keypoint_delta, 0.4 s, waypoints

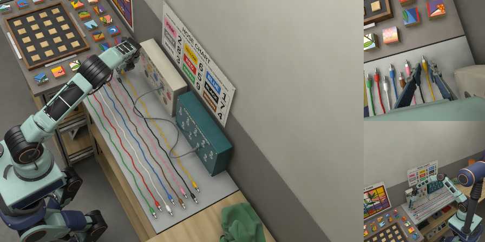R -193 1507 1302, -21 91 36, 86 0 51, 24. Base. Camera 1543, 5 83 56, 100 -6 0

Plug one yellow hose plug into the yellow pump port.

R499513501501501501501500500 B500500500
